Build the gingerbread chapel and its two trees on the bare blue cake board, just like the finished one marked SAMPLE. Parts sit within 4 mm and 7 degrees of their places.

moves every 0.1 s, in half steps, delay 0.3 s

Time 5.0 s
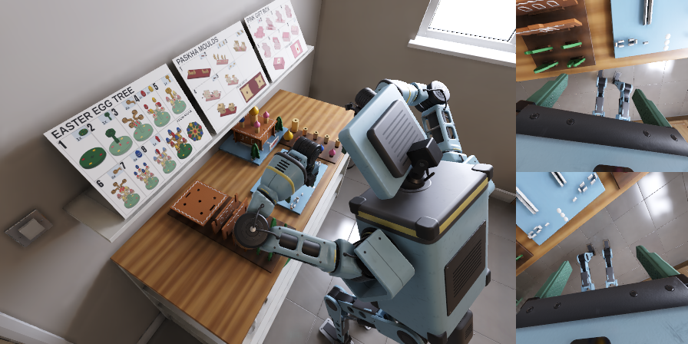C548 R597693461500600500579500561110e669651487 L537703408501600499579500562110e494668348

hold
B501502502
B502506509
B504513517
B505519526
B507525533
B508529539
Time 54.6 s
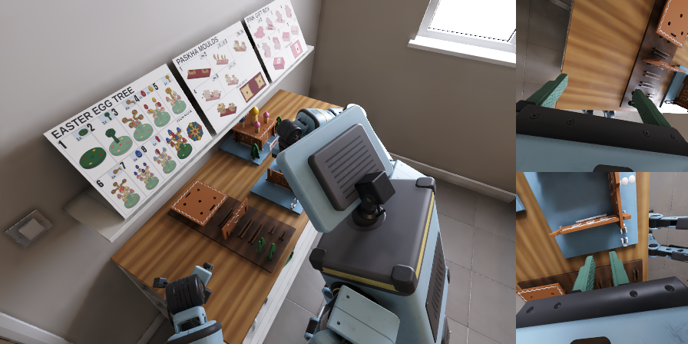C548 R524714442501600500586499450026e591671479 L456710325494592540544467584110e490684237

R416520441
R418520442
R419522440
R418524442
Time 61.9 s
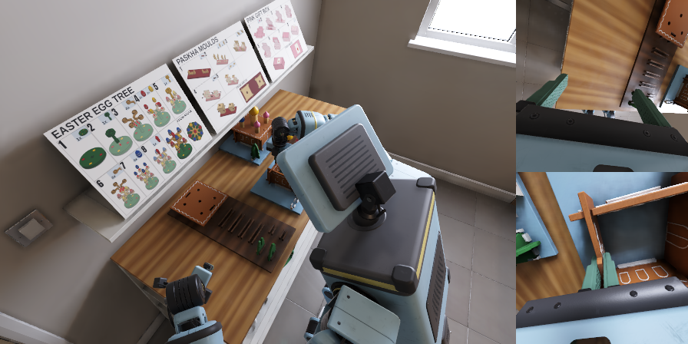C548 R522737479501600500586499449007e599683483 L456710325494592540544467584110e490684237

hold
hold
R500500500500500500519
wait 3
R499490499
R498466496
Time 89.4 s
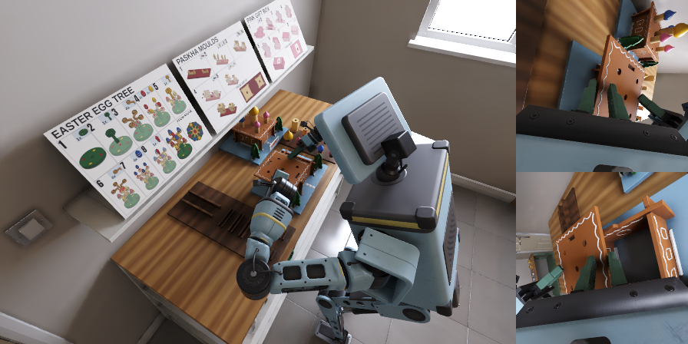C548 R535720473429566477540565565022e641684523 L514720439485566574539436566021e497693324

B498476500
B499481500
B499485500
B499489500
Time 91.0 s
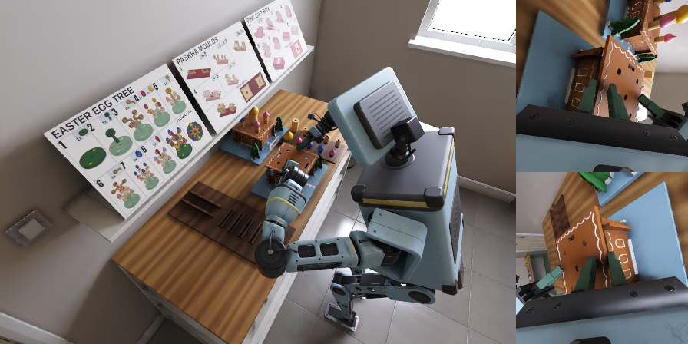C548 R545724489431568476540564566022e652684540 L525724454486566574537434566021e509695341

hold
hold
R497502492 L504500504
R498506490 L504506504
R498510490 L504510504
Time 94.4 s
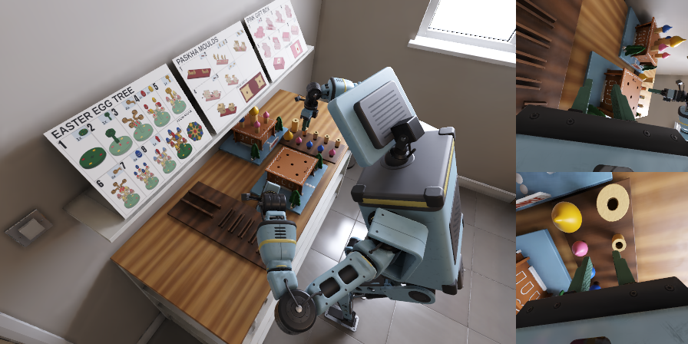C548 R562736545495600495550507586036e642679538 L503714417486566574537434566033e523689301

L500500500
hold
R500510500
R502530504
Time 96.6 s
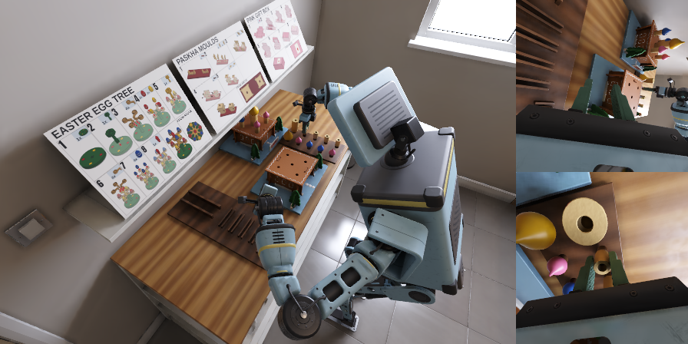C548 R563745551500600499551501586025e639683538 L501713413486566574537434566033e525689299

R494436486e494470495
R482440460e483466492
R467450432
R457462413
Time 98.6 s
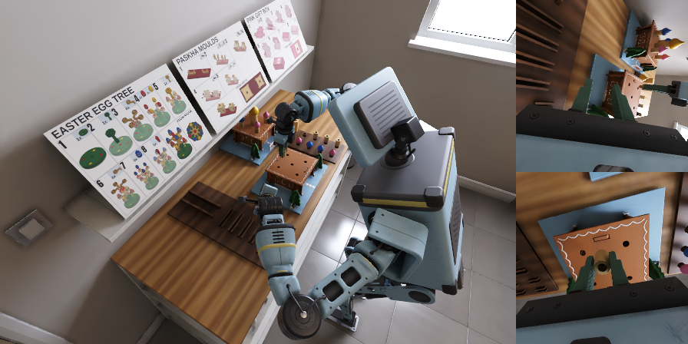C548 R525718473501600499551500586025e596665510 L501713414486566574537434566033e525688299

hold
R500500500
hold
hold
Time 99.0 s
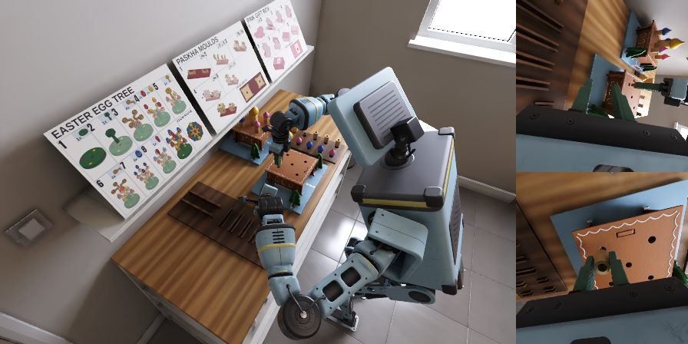C548 R522721465500600499551501586025e590667503 L501713414486566574537434566033e525689299

R500504500
R501510501501500499500
R501512501
R500512500
R500512500
R500512500
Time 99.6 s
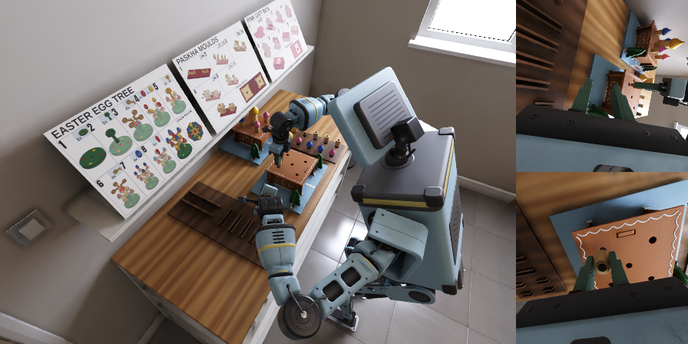C548 R522722465501600499551500586025e590667503 L501713414486566574537434566033e525689299

R500510500
R500512500
R500512500
R500510500
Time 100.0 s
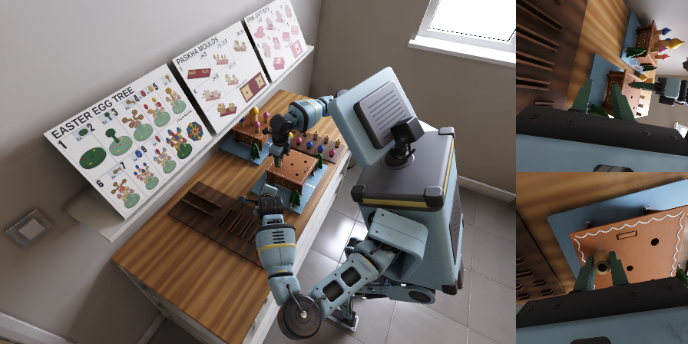C548 R522724466501600500551500586025e590669503 L501713414486566574537434566033e525689299

hold
hold
R500500500500500500511
hold
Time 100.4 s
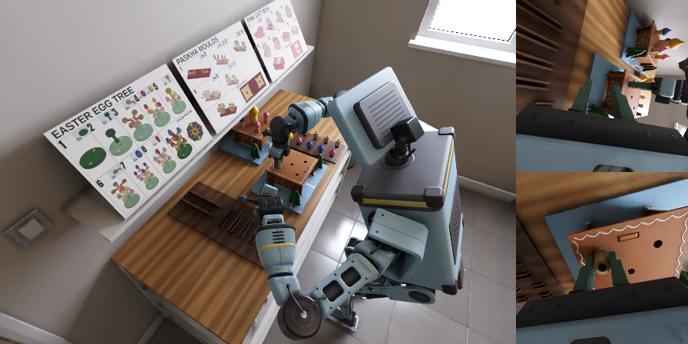C548 R522727465501600500551500586025e590670503 L501713414486566574537434566033e525689299

hold
hold
R500498500
R501480501
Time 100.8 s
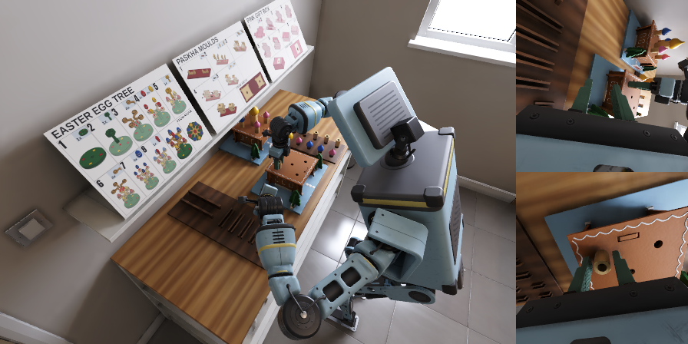C548 R522727465501600500551500586036e590670503 L501713414486566574537434566033e525689299

R503454503
R513430509
R529416518
R548428533
R566456549e559470554
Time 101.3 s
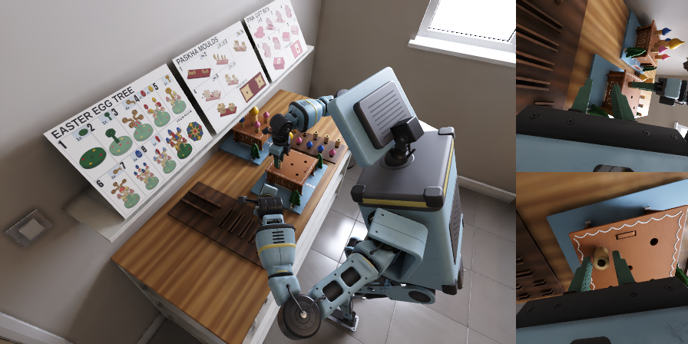C548 R522722466501600500551500586036e590668503 L501713414486566574537434566033e525689299

R577486558
R579510558
R581528557
R581534557
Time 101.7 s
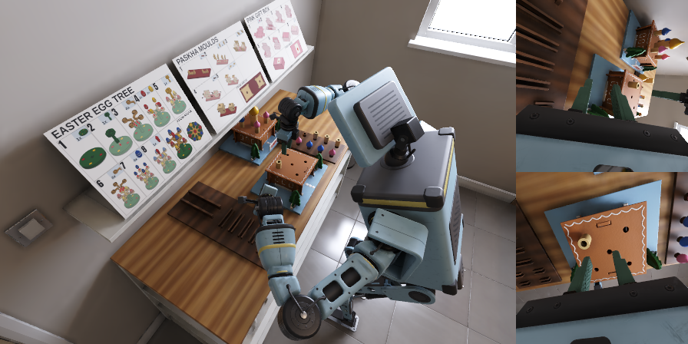C548 R531708473501600500551500586036e599660511 L501713413486566574537434566033e525689299

R581534560e581518554
R579534558e583520548
R578534557e584520541
R578534557
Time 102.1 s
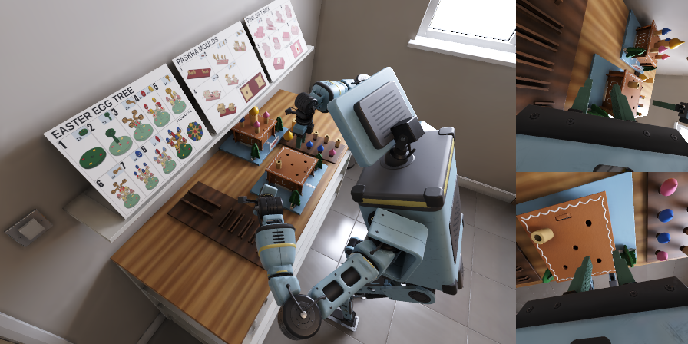C548 R549712485500600500551500586036e616663525 L501713413486566574537434566033e525688299

R578532557
R581534557
R579534558
R578534557
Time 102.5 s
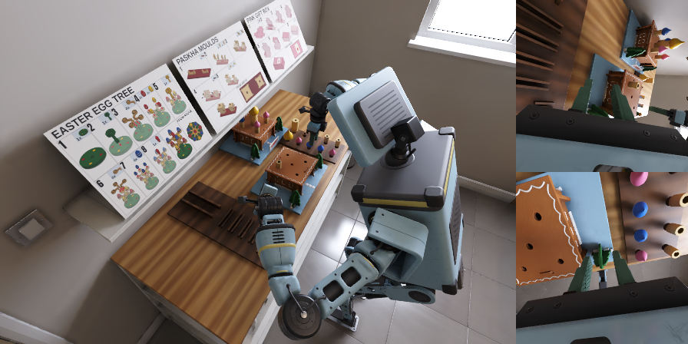C548 R566719498500600500551500586036e635668535 L501713414486566574537434566033e525688299

R578534557
R578534557
R575536554
R572538552
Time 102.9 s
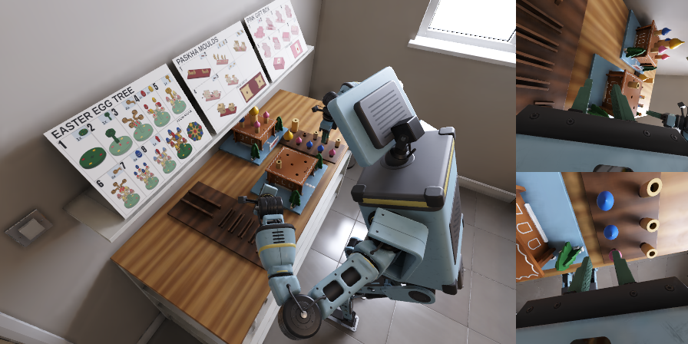C548 R583726511501600500551500586036e655675539 L501713414486566574537434566033e525688299

R554534538
R534528525
R516518512
R506508505
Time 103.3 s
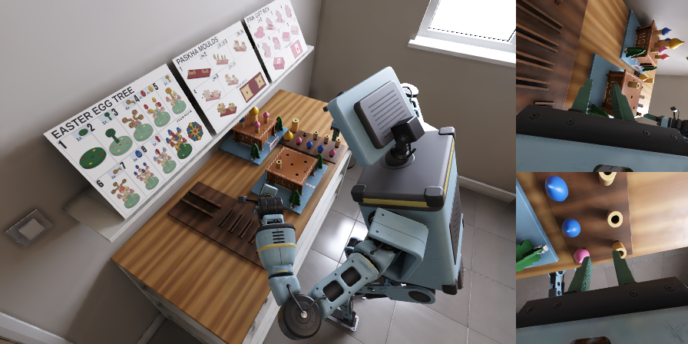C548 R599734523501600500551500586036e676683538 L501713414486566574537434566033e525688299

hold
hold
R500518503
R503536506
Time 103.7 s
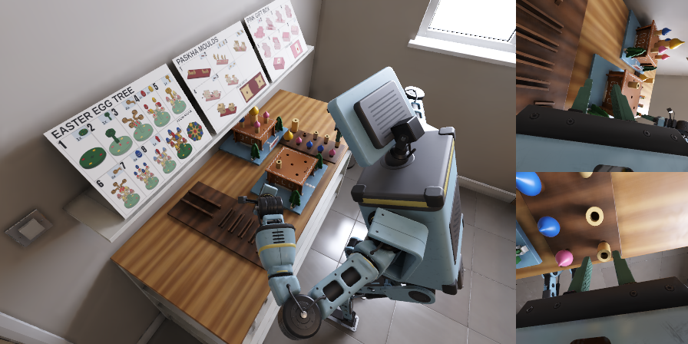C548 R604738527501600500550500586036e681685536 L501713414486566574537434566033e525688299

R503542506
R501534501499498501500
R500520500
R500506500500500500500
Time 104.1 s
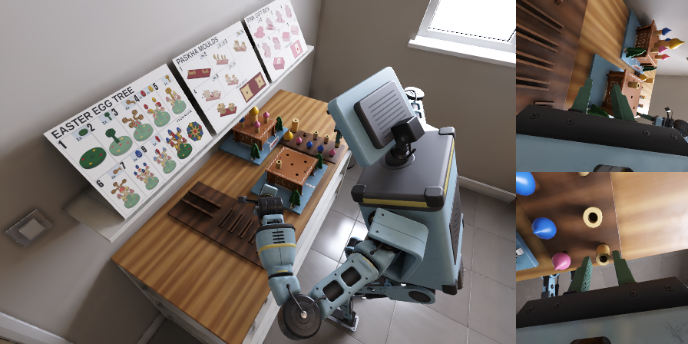C548 R604742527501600500551500586036e681686536 L501713413486566574537434566033e525688299

hold
hold
R500500500500500500488
hold
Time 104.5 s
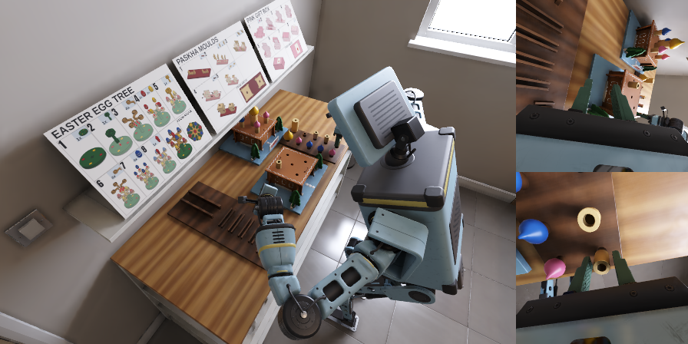C548 R605747527501600499550500587036e682687536 L501713414486566574537434566033e525688299

hold
hold
R500496500
R500492500
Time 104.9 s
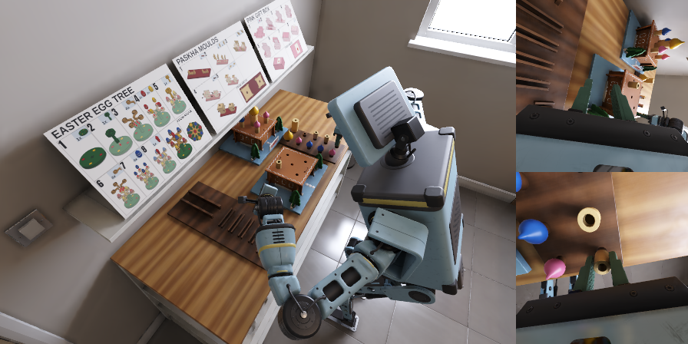C548 R605747527501600499550500587025e682687536 L501713414486566574537434566033e525688299

R500488500
R500482500
R500470500
R500456500
R497440497e497482500 Le499500501
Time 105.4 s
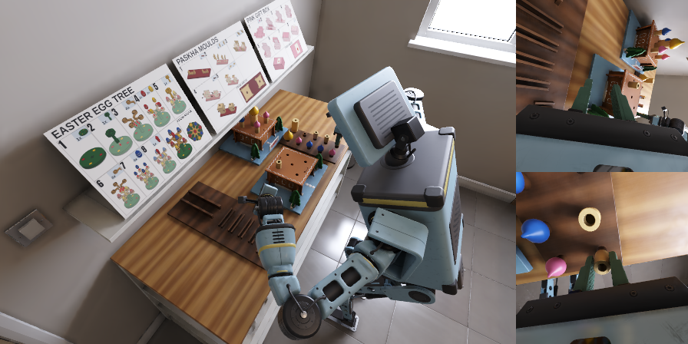C548 R605745527501600499550500587025e682687536 L501713414486566574537434566033e525688299

R495428493e492478500
R482428478e473474506
R461438454
R443452435
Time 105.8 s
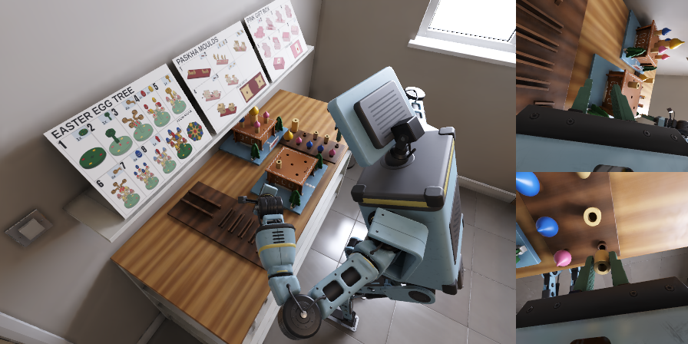C548 R605736527501600499550500587025e682685536 L501713414486566574537434566033e525688299

R434466424
R429476420e404462505
R429482420e401460497
R429486420e399464490
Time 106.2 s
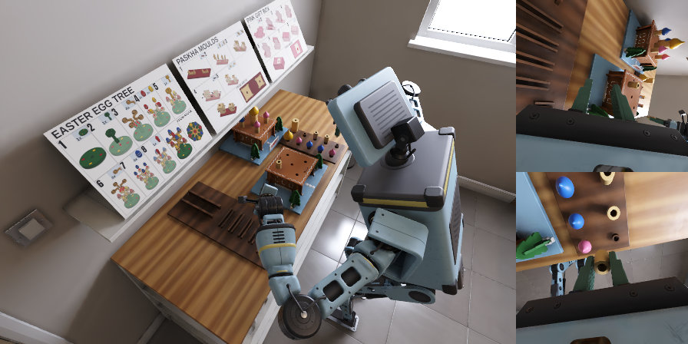C548 R595722516501600500550500586025e666676539 L501713414486566574537434566033e525689299

R429488417e397466483
R429492417e398470475
R428494419e399474468
R428494419500500500500e400478461
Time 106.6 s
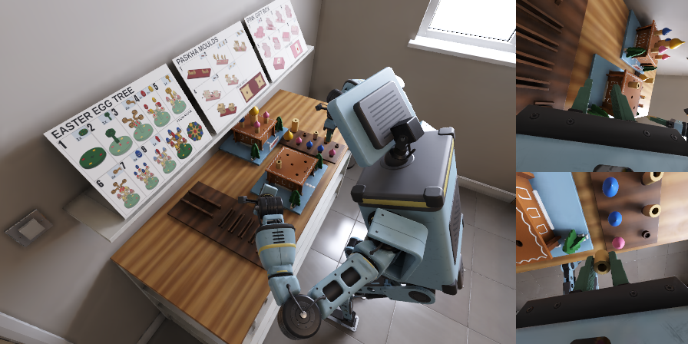C548 R582718501501600500550500586025e649670538 L501713414486566574537434566033e525689299

R428494419e403482455
R428496416e407482448
R429498417
R429504420
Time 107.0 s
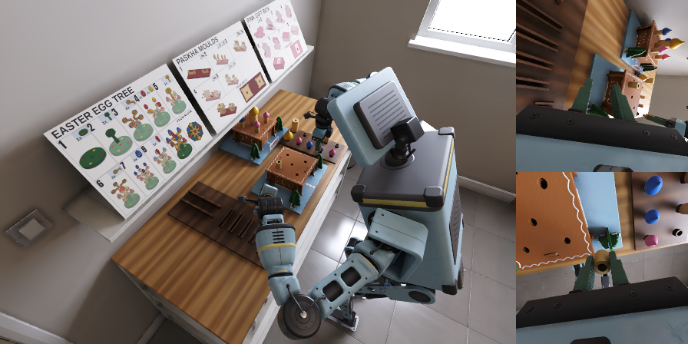C548 R566717483501600500550499586025e627664531 L501713414486566574537434566033e525689299

R431510421
R443514435
R460520455
R479518478e481502480
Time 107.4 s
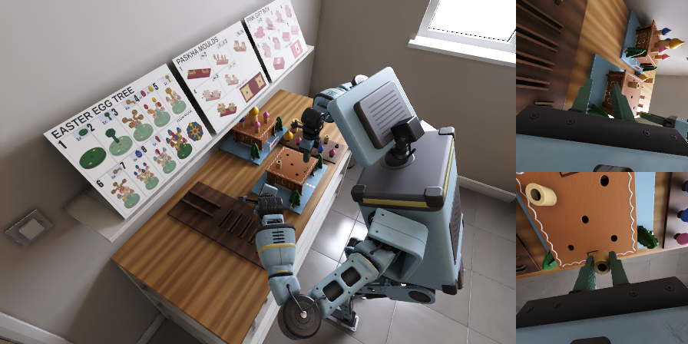C548 R551717464502600500550499586025e607661518 L501713414486566574537434566033e525689299

R493510493
hold
hold
R501502501
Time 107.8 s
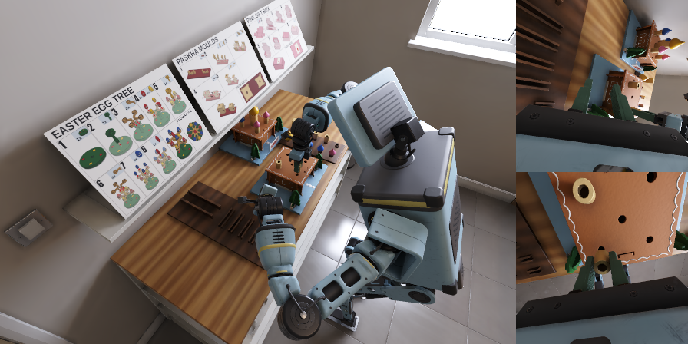C548 R542720454502600500550500587025e596663509 L501713413486566574537434566033e525689299

R501506501
R501510501501502501500
R501512501
R500512500
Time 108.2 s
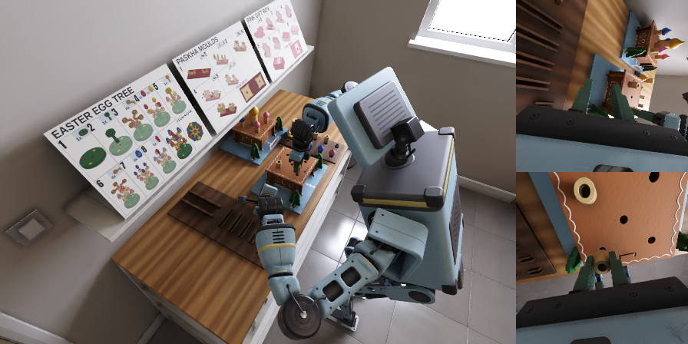C548 R542721454501600499550500587025e597663509 L501713414486566574537434566033e525689299

R500512500
R500512500
R500512500
R500512500
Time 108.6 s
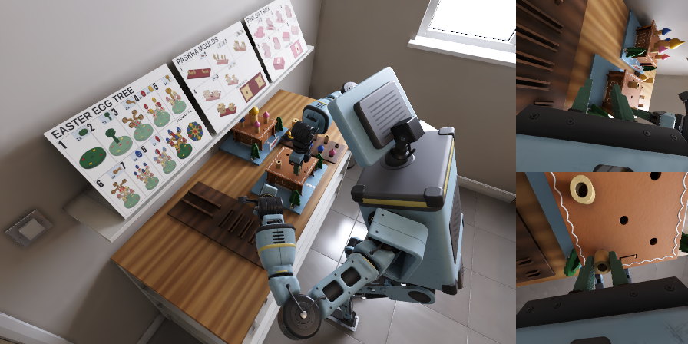C548 R542723454500600500551500586025e596664509 L501713414486566574537434566033e525689299

R500512500
hold
hold
hold
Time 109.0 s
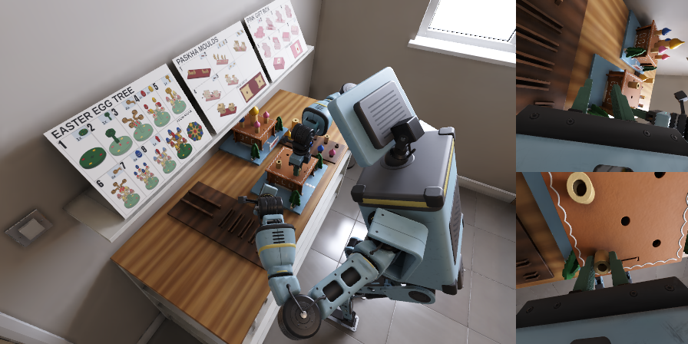C548 R542726454500600500551500586025e596665509 L501713414486566574537434566033e525689299

R500500500500500500511
hold
hold
hold
R501488501
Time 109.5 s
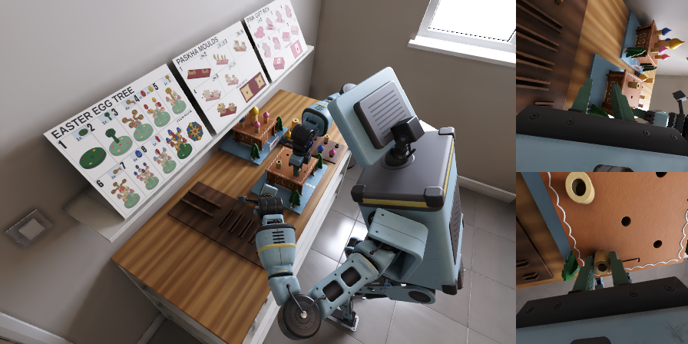C548 R542727454500600500551500586033e596665510 L501713414486566574537434566033e525689299

R500464503
R503440511
R511430524
R519444542
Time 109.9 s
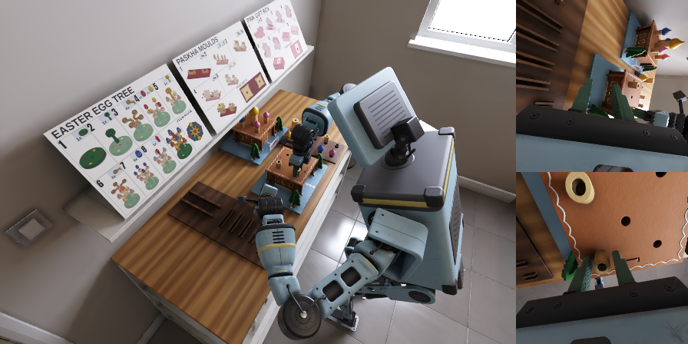C548 R542726454501600500551500586036e596665510 L501713414486566574537434566033e525689299

R526478564e549490541
R533508583e558504552
R536524592499500499500
R539528594
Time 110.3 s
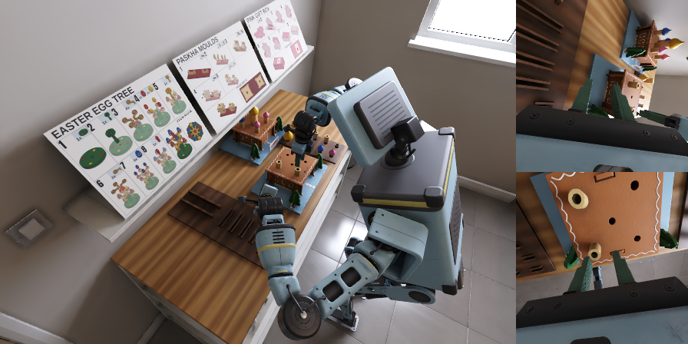C548 R544713459500600500551500586036e601660512 L501713413486566574537434566033e525689299

R537530596
R537528596
R539528594e570522539
R539528594e571522535
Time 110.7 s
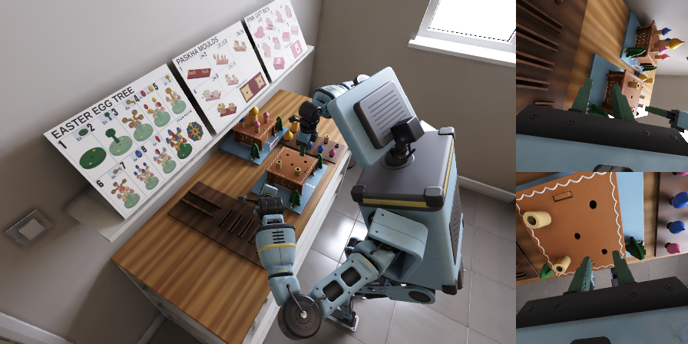C548 R552717481501600499551500586036e618665527 L501713414486566574537434566033e525689299

R537528596e567520528
R537528596
R539528597500500500500
R539528594
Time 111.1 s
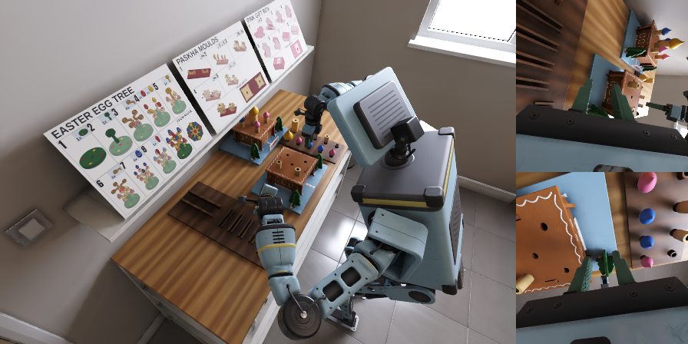C548 R560722499501600499551500586036e630669533 L501713414486566574537434566033e525689299

R537528596
R536528594
R534528590e538514505
R531530576e534512504
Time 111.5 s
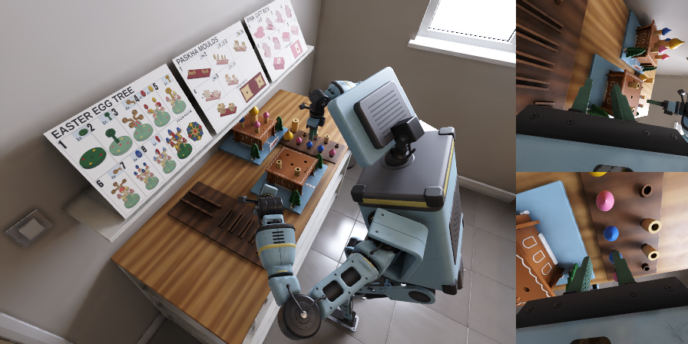C548 R568729520501600499551501586036e644675538 L501713414486566574537434566033e525689299

R521530551e520510502
R511526529
hold
hold
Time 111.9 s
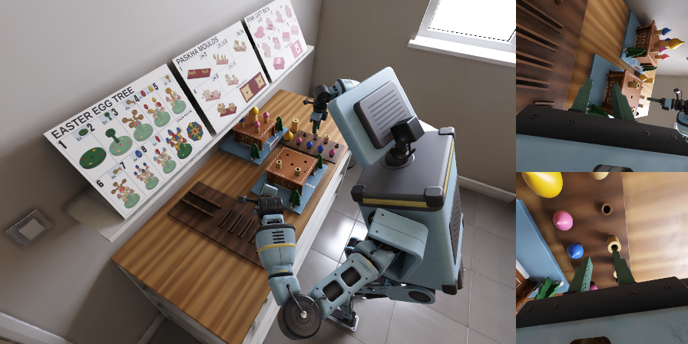C548 R575735539501600499551500586036e653679539 L501713414486566574537434566033e525688299

hold
hold
hold
R499500499
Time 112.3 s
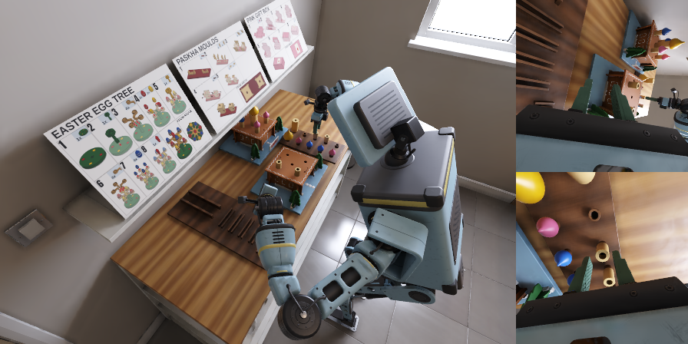C548 R577738543501600499551500586036e654680540 L501713414486566574537434566033e525689299

hold
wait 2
R501520501
R503540503
R503544503
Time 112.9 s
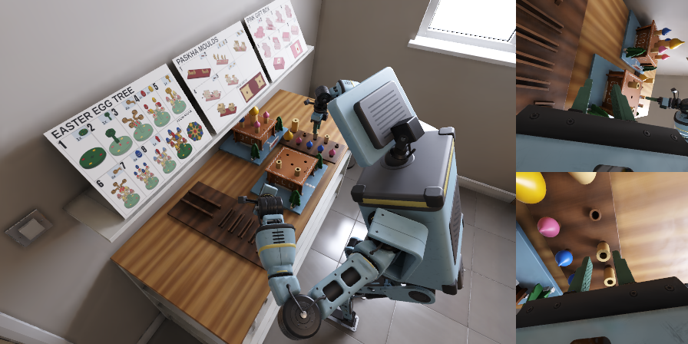C548 R577738543501600499551500586036e654680540 L501713414486566574537434566033e525689299

R500536500
R500520500
hold
hold
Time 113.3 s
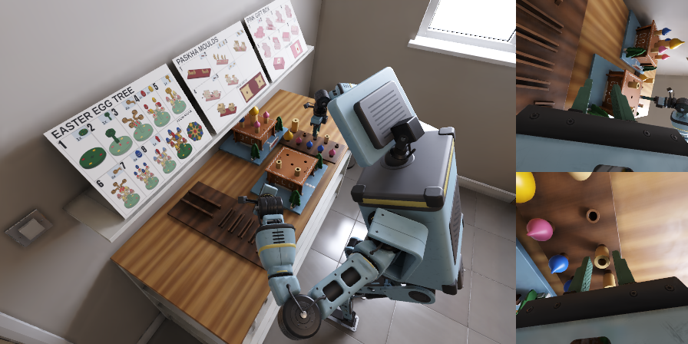C548 R577745543501600499551500586036e654682540 L501713414486566574537434566033e525689299

hold
R500500500500500500488
hold
hold
hold
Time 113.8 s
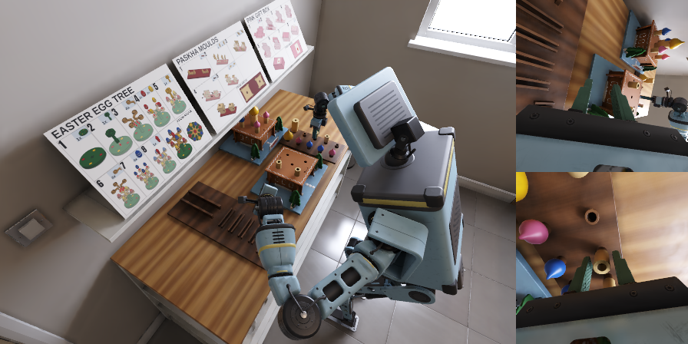C548 R577747543501600499551500586036e654683540 L501713414486566574537434566033e525689299

R500498500
R500494500
R500488500
R500482500
R500472500
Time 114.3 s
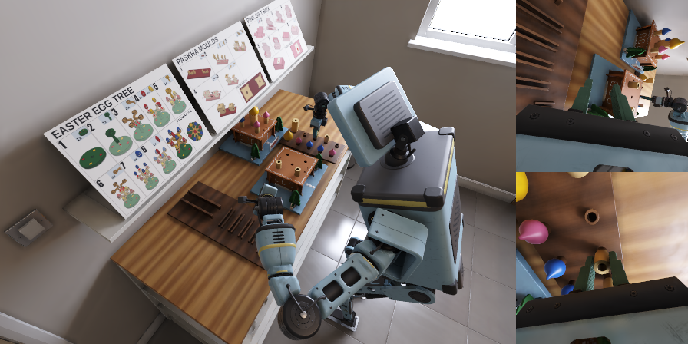C548 R577747543501600499551500586025e654683540 L501713414486566574537434566033e525689299

R499462499
R495456493
R488454484
R474454466
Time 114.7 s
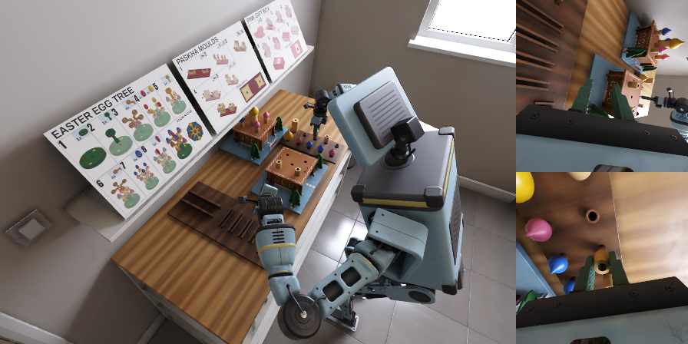C548 R577743543501600499551500586025e654682540 L501713414486566574537434566033e525689299

R456458444e457474494
R444462428e444470490
R439466421e434472486
R439470421e430476482
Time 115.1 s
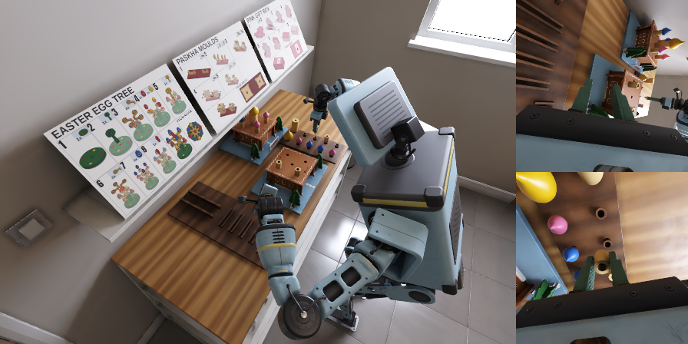C548 R574733540501600499551500586025e652679539 L501713414486566574537434566033e525689299

R438470420
R438476420
R438476420
R436478418
